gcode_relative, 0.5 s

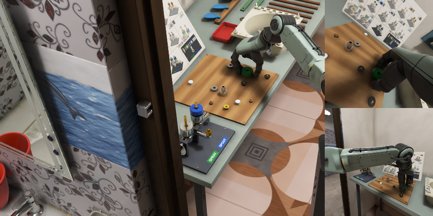R 504 334 21, 0 0 -100, 42 91 0, 50, tips 19 22 148, 31 91 150, 8 91 150, -13 48 80. Camera -1084 283 1347, 71 18 -68, 15 -98 -10

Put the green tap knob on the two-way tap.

G91 G1 X0.0 Y0.0 Z0.0 A0.0 B0.0 C0.0 S37.8
M100 (thumb) 0.1 4.9 0.0
M100 (index) 0.0 -7.7 0.0
M100 (middle) 0.0 -8.2 -0.5
